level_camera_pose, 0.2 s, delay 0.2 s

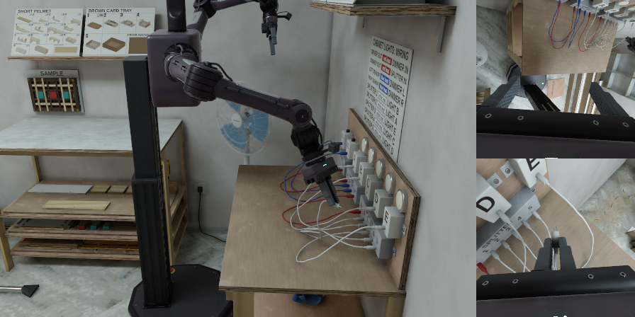R 274 561 1073, 38 84 -39, -71 0 -70, 11. L 159 214 1910, 9 87 -49, -3 -49 -87, 110. Base. Camera 1622, 0 37 93, 100 1 0
R568640518538584461429500430011 L540554727509587451497451413110 B500500500

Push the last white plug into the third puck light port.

R580634537551584482466500406000 L540554728509587451497451413110
